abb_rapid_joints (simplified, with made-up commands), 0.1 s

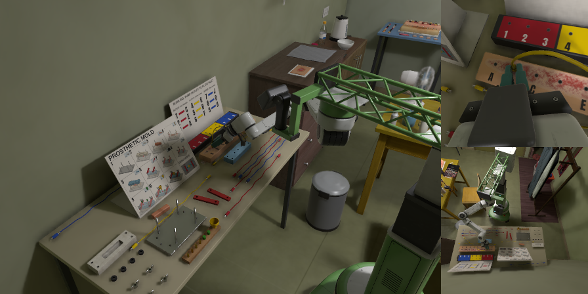R joints 45 86 -116 115 32 -36 61, 904 149 56, 55 46 -70, 65 -76 1, 11. Torso joints 363. Base. Camera -275 1103 1086, 63 -53 -57, -65 -76 -1
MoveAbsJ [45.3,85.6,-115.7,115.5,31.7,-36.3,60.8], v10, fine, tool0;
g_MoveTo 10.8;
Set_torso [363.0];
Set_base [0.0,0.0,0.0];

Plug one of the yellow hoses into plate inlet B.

MoveAbsJ [45.6,85.4,-115.5,115.5,31.3,-36.2,60.8], v40, fine, tool0;
g_MoveTo 25.8;
Set_base [-0.1,-0.2,0.0];
